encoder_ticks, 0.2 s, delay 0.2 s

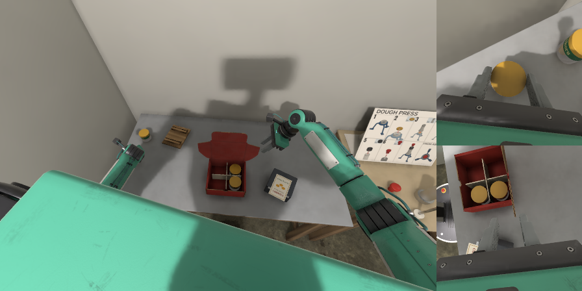R joints 43 16 -51 71 67 -80 -66, 626 -35 230, -10 47 -88, 98 20 -1, 34. L joints -2 27 2 74 -10 -56 70, 482 616 61, 28 56 -78, 89 -45 -1, 57. Torso joints 917. Base. Camera 124 22 916, 54 16 -83, 29 -96 0
2533,2235,1473,2858,2809,1142,1299,34,2021,2355,2073,2894,1935,1410,2847,57,917,0,0,2048

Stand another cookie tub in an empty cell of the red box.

2533,2235,1473,2860,2809,1143,1299,34,1999,2368,2076,2973,1955,1349,2839,54,917,0,0,2048
